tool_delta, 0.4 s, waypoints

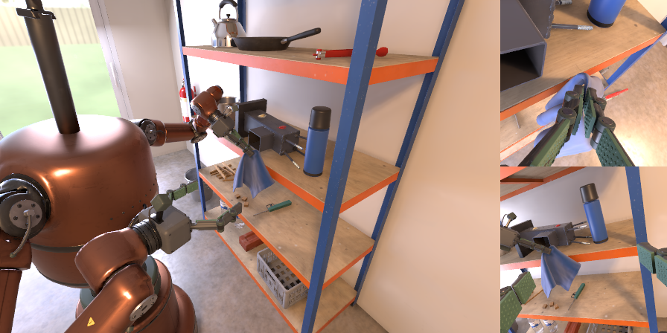R -85 358 488, 60 7 80, 80 2 -60, 138. L -5 441 901, 70 69 -19, -19 -8 -98, 4. Camera 1455, 0 49 87, 100 1 0

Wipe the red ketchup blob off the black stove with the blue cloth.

R500500500500500500500 L590468436519520492496
